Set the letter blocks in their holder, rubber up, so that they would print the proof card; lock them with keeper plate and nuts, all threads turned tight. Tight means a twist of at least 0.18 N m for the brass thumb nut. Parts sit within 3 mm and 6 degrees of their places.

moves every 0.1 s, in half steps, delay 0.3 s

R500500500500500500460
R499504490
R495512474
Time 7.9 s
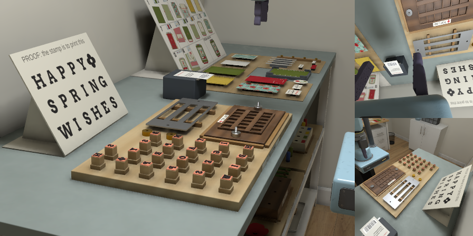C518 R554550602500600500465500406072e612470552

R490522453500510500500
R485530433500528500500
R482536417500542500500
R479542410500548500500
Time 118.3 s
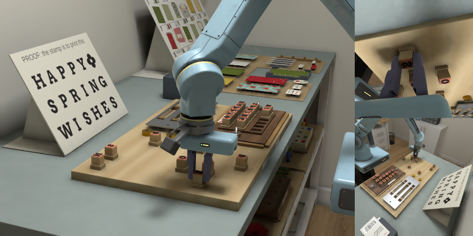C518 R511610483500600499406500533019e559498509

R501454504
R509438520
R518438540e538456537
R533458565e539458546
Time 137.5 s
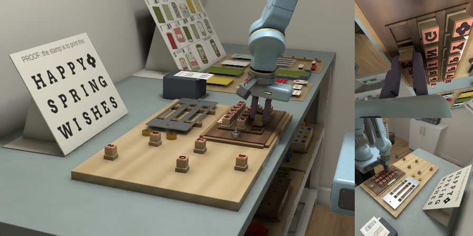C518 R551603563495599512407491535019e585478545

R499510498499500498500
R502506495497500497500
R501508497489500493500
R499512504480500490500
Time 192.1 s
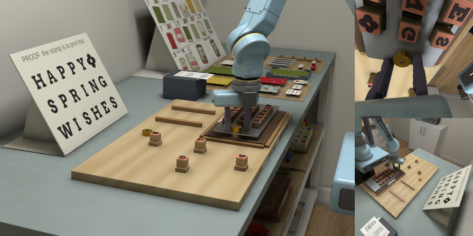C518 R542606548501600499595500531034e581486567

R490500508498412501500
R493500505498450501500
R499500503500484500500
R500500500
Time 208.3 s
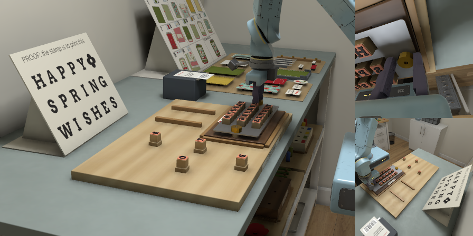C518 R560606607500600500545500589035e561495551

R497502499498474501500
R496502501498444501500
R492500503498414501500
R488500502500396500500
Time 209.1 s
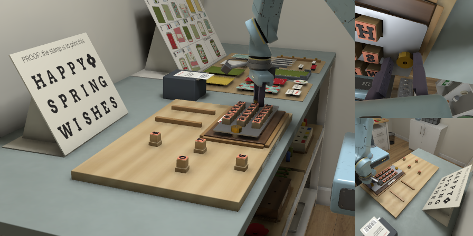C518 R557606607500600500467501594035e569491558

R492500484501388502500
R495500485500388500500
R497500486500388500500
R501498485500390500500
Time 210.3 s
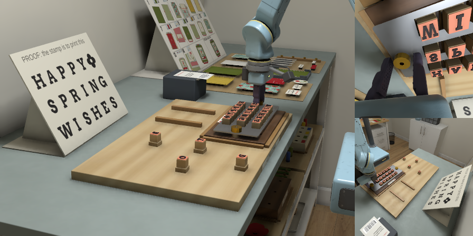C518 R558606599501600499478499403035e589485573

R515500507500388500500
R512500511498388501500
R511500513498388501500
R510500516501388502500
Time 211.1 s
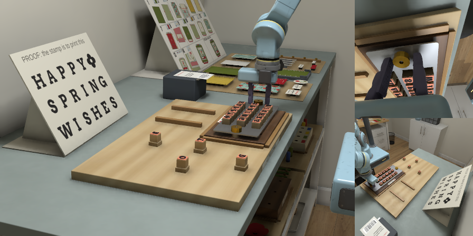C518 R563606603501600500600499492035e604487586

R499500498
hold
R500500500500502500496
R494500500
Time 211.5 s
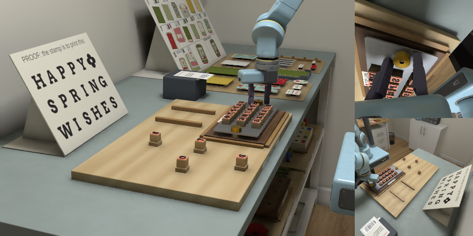C518 R563606604501600499598500521035e607488589

R489498498500500500488
hold
hold
hold
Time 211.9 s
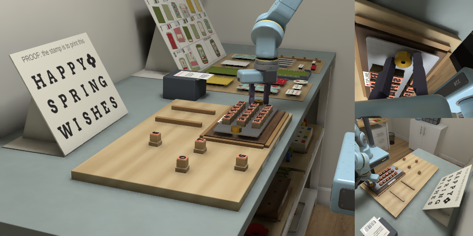C518 R562606604501600499598500520025e606488589

R500500500500508500495
R499500496500550500500
R499500490500594500500
R498500488500614500500
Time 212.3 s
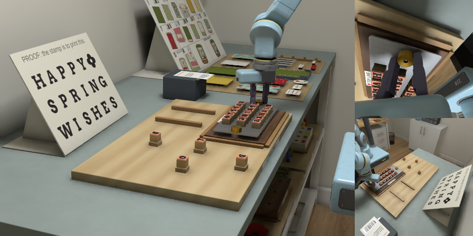C518 R562606604501600499598500518023e606488589

R496500489500616500500
R494500489502618499500
R493500492501618497500
R492500494499618498500
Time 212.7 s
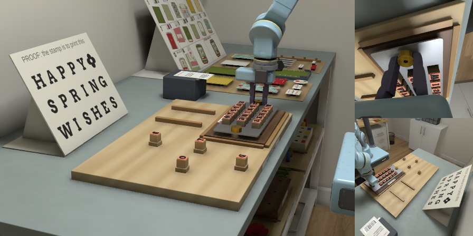C518 R561606601500600499582499442023e600486583

R490500495499618498500
R490500497499618498500
R491500499499620498500
R492500501499620498500
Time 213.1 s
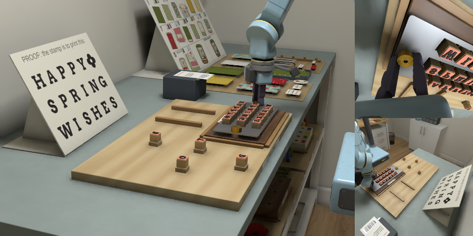C518 R558606601500600499507499400023e592485576

R492500503499618498500
R495500504499618498500
R496500506499620498500
R498500507497618499500
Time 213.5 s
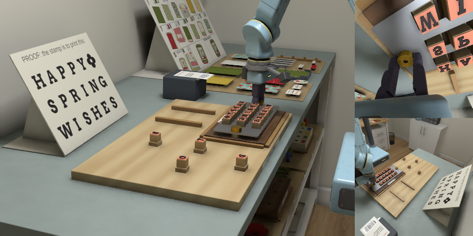C518 R556606602500600500426500433023e585485570

R500500506497618499500
R502500506499618498500
R503500508499618498500
R504500505498620501500
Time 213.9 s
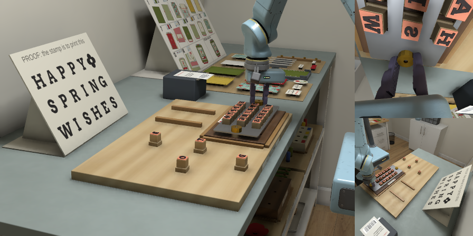C518 R556606604500600500401500516023e578487565

R506500504498620501500
R509500501499618498500
R510500499499616498500
R511500496500618500500
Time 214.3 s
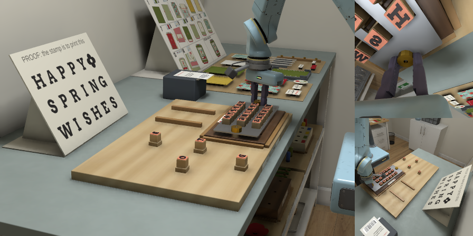C518 R558606606500600499452501588023e571490559

R509500497500610500512
R505498496500570500500
hold
R501500497
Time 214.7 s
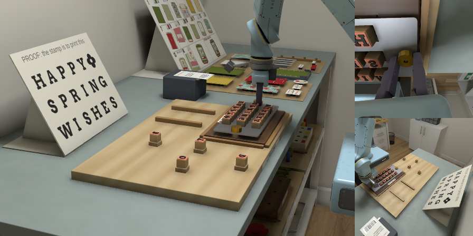C518 R560606606500600499536501593023e563495552

R499502498498494501500
R498502501498472501500
R495502504500446500500
R492500507500418500500
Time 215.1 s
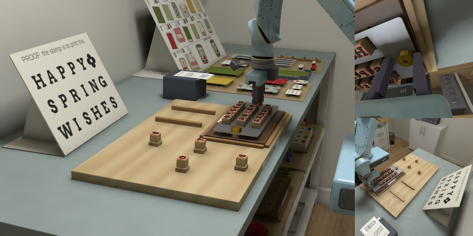C518 R560606606500600499544501590035e562495551

R487500506500398500500
R485500501500388500500
R485500495500388500500
R486500490498386501500
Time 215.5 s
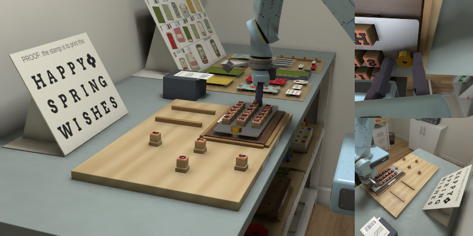C518 R558606607500600499488501599035e567492557

R487500488498386501500
R491500486500388500500
R495500485501390502500
R499500484499388503500
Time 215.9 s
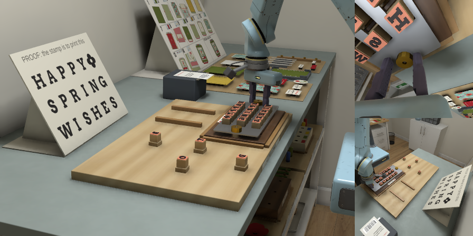C518 R555606605500600499411501546035e574489562

R501498485500388500500
R505500483500386500500
R507500485500390500500
R511500488500388500500
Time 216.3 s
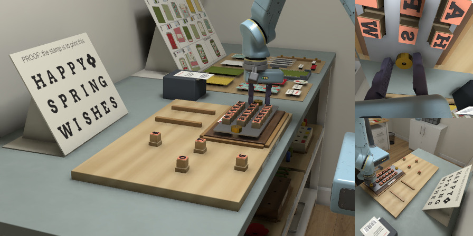C518 R555606602500600499404500473035e581486567

R513500489500388500500
R515500495498390501500
R516500497498388501500
R517500500499386503500
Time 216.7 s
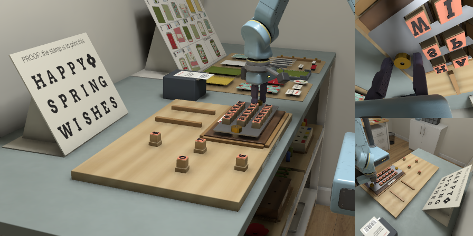C518 R557606599501600500457500410035e587485571

R516500503501388502500
R515500507500388500500
R513500508500388500500
R511500513498386501500
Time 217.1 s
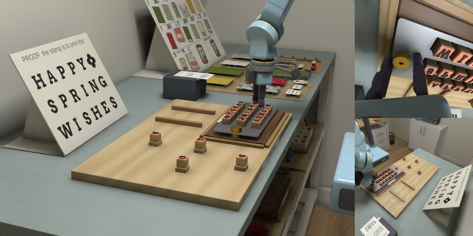C518 R560606599500600499540499408035e595485578

R507500514498386501500
R503502516498390501500
R503500514501398502500
R501500510501434502500
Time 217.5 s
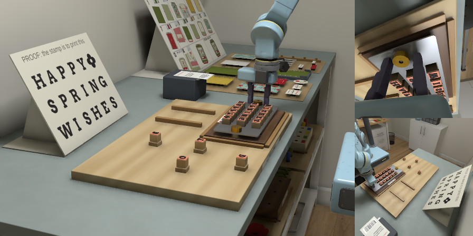C518 R562606602501600499596499471035e603486585

R499500504500478500500
hold
hold
R494500500500500500496
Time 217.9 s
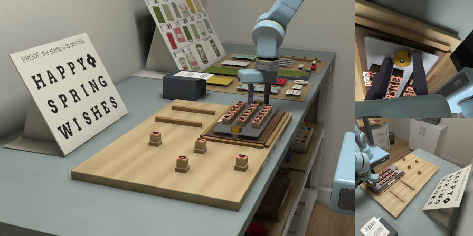C518 R563606604500600500598500521035e607488589

R490500501500500500485
R492500503
hold
hold
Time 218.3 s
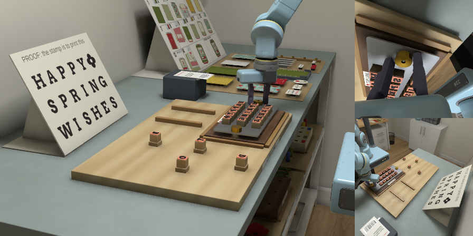C518 R561606604500600499598500521025e606488589

R498500501500510500494
R499500496500550500500
R499500492500594500500
R497500491500614500500
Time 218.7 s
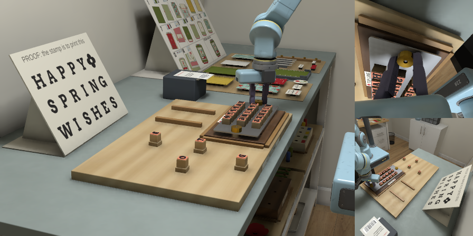C518 R561606604500600499599500513024e606488589

R495500491502620499500
R493500492501620497500
R491500493499620498500
R490500495500618500500
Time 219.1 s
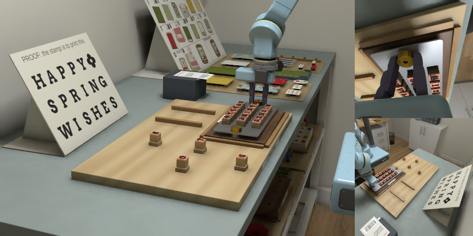C518 R561606602500600499582500443024e600486583

R489500498501618497500
R489500500501618497500
R489500504500618500500
R489500506500618500500
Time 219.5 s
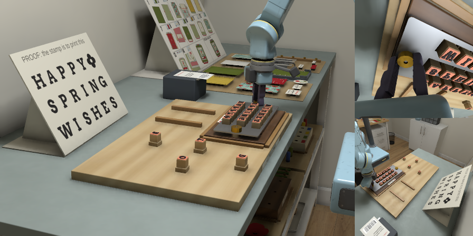C518 R558606601500600499506499400024e592485576

R490500508499616498500
R493500509499616498500
R493500511502618499500
R496500512501618497500
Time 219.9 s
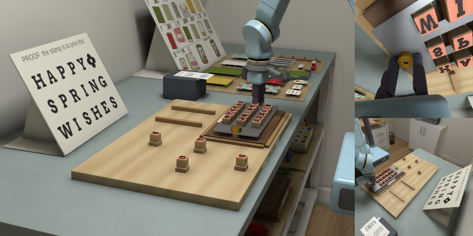C518 R556606602500600499419499442023e585486571

R498500513499618498500
R502500512500616500500
R504500511502618499500
R506500511501616497500
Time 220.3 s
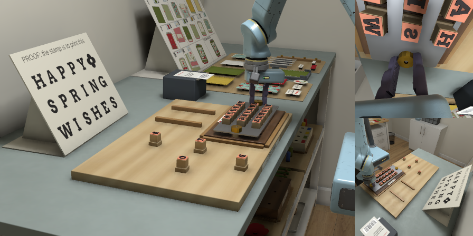C518 R556606605500600499404500528023e578488565

R510500509499618498500
R511500507500618500500
R512500504500618500500
R511500502500616500500
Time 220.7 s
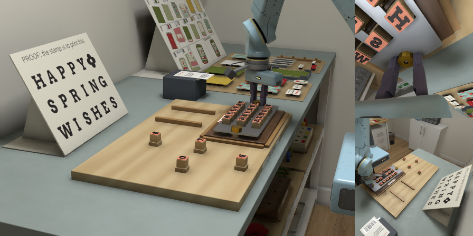C518 R557606606500600499451501587023e570491559

R511500500501608497511
R506500500501568497500
R503500501500524500500
hold
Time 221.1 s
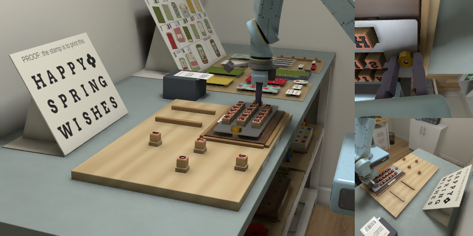C518 R560606607500600499535501594024e562495553

R502500499500496500500
R499500503500474500500
R496500506500446500500
R492500507500418500500
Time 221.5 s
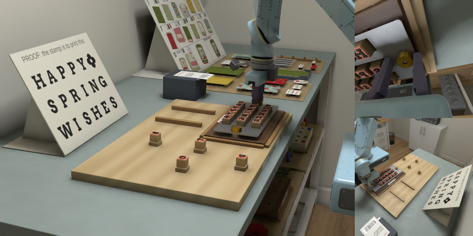C518 R560606607500600499542501591034e561496552

R487500505500398500500
R485500499500388500500
R483500495498386501500
R486500490498388501500
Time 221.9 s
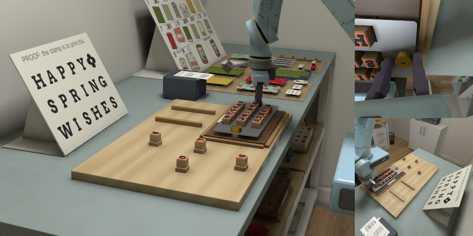C518 R558606608500600499488501599034e566493557

R488500489501390502500
R491500486501386502500
R495500485500386500500
R499500484500388500500
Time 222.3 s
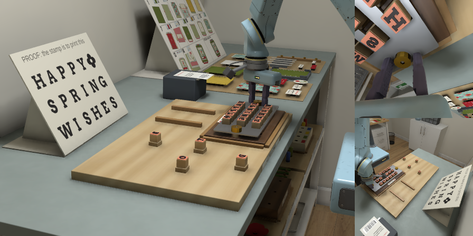C518 R555607606500600499417501556034e573489563

R502500482500388500500
R505500483500388500500
R507500485498388501500
R511500488498390501500
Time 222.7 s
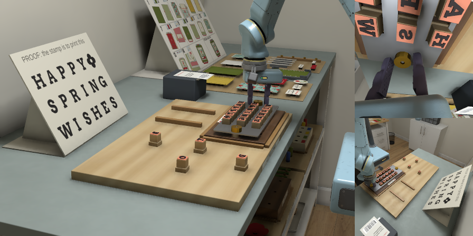C518 R554606603500600499404500473034e580487567

R514500491500390500500
R514500493500388500500
R516500497498388501500
R517500500499388503500
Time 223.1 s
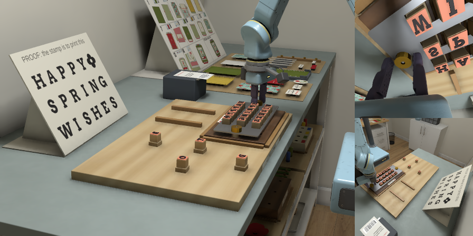C518 R556606600501600499457499410034e587485572

R516500503501388502500
R515500505500386500500
R514500510498388501500
R511500513498388501500
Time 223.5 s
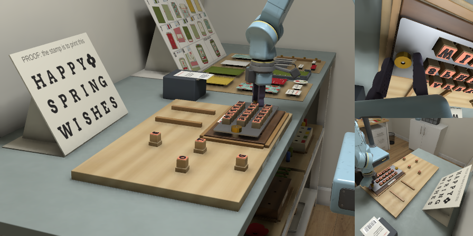C518 R560606600500600500550499413034e595485578

R507500514501388502500
R503502516500388500500
R503502516498396501500
R501500510498434501500
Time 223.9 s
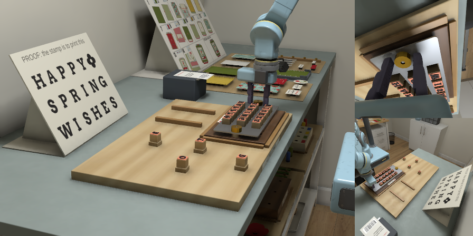C518 R562606603500600500598500481034e602486585

hold
R497500499
hold
R500500500500500500496
